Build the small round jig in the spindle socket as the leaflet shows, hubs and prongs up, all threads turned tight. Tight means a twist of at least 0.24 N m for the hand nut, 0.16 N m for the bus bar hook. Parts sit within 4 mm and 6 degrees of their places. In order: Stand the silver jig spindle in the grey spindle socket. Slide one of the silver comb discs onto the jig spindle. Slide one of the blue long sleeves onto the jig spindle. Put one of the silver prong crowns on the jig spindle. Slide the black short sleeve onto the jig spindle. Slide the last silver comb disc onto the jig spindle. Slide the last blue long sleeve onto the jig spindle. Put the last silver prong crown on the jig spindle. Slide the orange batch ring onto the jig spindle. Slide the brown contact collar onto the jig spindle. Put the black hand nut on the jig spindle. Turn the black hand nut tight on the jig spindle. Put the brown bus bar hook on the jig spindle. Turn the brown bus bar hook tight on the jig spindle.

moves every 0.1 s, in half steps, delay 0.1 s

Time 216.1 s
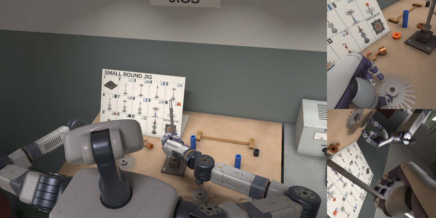C539 R490722481498502600400503498006t515536624i523557626m507557626r490543556l478541551e585716391 L429755493534588467430500428020t515478625i515429625m506457575r490460566l479461560e337713435

R499510498
R500506500
hold
R499504498
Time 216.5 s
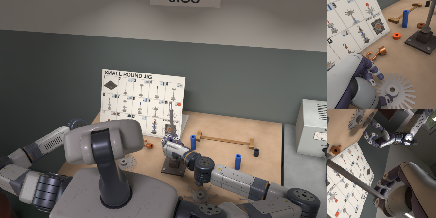C539 R490724481498502600400503498006t515536624i523557626m507557626r490543556l478541551e585717390 L429755493534588467430500428020t515478625i515429625m506457575r490460566l479461560e337713435

R499506498
R500506500
R500504500
R500504500
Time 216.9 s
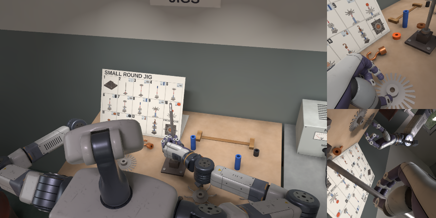C539 R490725481498502600400503498006t515536624i523557626m507557626r490543556l478541551e585718390 L429755493534588467430500428020t515478625i515429625m506457575r490460566l479461560e337713435

R500504500
R500500500
hold
hold
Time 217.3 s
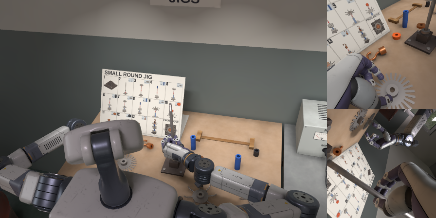C539 R490725481498502600400503498006t515536624i523557626m507557626r490543556l478541551e585719390 L429755493534588467430500428020t515478625i515429625m506457575r490460566l479461560e337713435

hold
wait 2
Rt500513496i499493498m499494498 L506510494
R502500499499498498500t500504499i500498499m500498499 L514522488
Rt500499500i500501500m500501500 L517534484
